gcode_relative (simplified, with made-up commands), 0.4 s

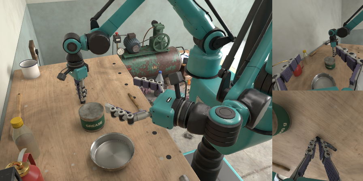R 617 -247 38, 0 0 -100, 39 -92 0, 10. L 532 120 291, 61 -79 -7, -79 -62 5, 116. Camera 649 543 619, -28 -76 -59, -94 35 1

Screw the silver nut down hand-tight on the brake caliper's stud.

T1 G91 G1 X0.2 Y0.7 Z-0.1 A0.0 B0.0 C0.0 S25.3
